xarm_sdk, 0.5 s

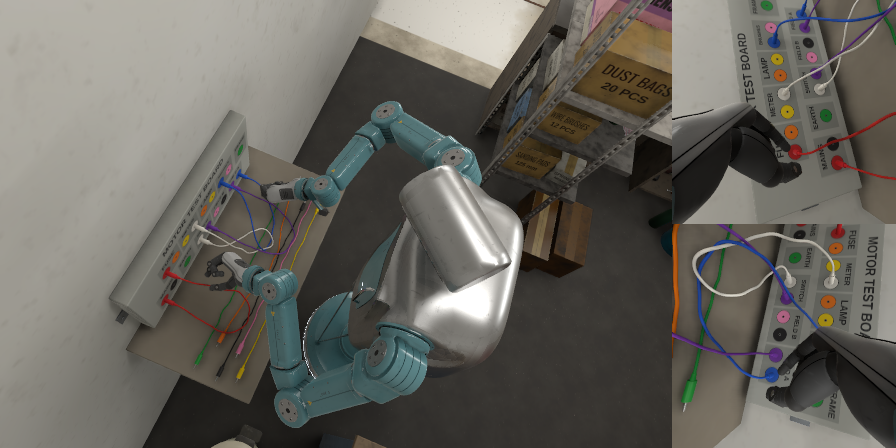R 500 -177 126, 54 -51 -67, 71 71 4, 11, tips 15 28 124, 15 66 125, 6 44 74. L 497 182 227, 55 51 -66, -71 70 -5, 11, tips 15 -29 124, 15 -65 125, 6 -44 74. Base. Camera 224 421 1346, 3 -42 -91, -92 -37 14
right.set_servo_cartesian([499.6, -177.4, 126.2, 177.0, 47.8, 132.7])
right.set_gripper_position(100)
right.move_thumb(15.3, 28.3, 124.2)
right.move_index(15.2, 65.5, 125.0)
right.move_middle(6.4, 43.7, 74.3)
left.set_servo_cartesian([496.8, 182.2, 226.8, -175.8, 48.3, -131.6])
left.set_gripper_position(95)
left.move_thumb(15.1, -28.7, 124.2)
left.move_index(15.1, -64.9, 125.5)
left.move_middle(6.1, -44.1, 74.2)
base.move(0.0, 0.0, 0.0)

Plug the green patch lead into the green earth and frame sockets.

right.set_servo_cartesian([480.5, -201.4, 108.2, 177.2, 46.2, 113.4])
right.set_gripper_position(102)
right.move_thumb(15.3, 28.3, 124.5)
right.move_index(15.3, 65.4, 125.3)
right.move_middle(6.4, 43.8, 74.3)
left.set_servo_cartesian([475.9, 299.7, 206.6, -176.6, 46.4, -112.6])
left.move_thumb(15.0, -28.5, 124.2)
left.move_index(14.8, -65.2, 125.5)
left.move_middle(6.0, -44.1, 74.2)
base.move(0.1, 0.0, 0.0)
